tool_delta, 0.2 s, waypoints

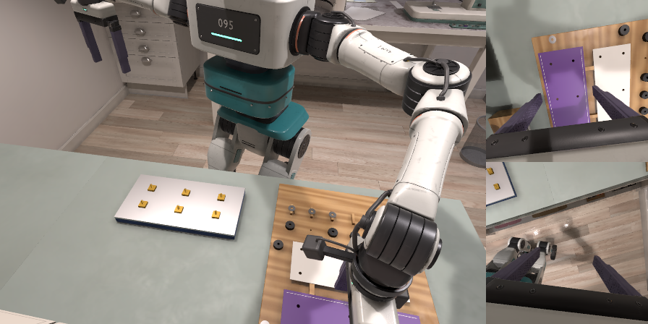R -402 357 843, 0 100 0, -82 0 57, 128. L 173 532 176, 0 100 0, 20 0 98, 122. Base. Camera 587, 0 67 74, 100 0 0

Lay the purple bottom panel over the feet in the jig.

R500500500 L501500504 B500500500
